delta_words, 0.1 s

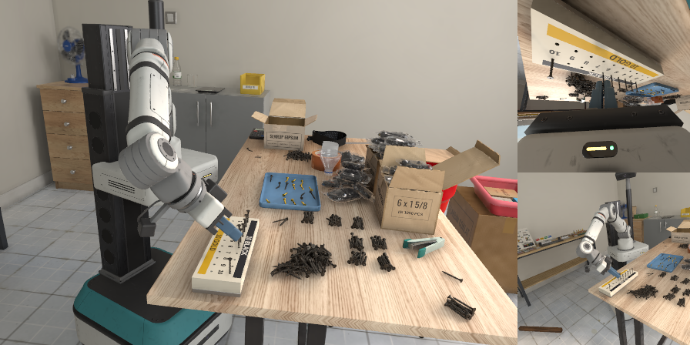R -35 346 643, 57 73 37, -54 -1 84, 2. Base. Camera 412, 1 33 94, 100 -4 0

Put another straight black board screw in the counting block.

R down 10 close 2 B500500500
